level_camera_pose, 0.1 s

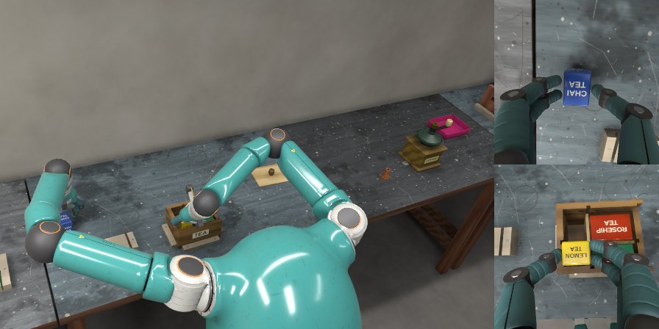R -52 1126 1032, -24 84 49, 89 -1 46, 34, tips 0 -27 145, 12 25 147, -12 24 147. L -433 1169 1038, -10 98 17, 87 0 50, 41, tips 0 29 145, 12 -29 146, -12 -28 147. Base. Camera 1227, 8 65 76, 99 -12 0
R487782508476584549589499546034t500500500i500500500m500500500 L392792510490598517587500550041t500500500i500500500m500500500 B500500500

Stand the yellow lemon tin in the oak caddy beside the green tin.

R487782508476584549589499546038t500497500i500503500m500503500 L392793510490598517587500550032t500495500i500505500m500505500
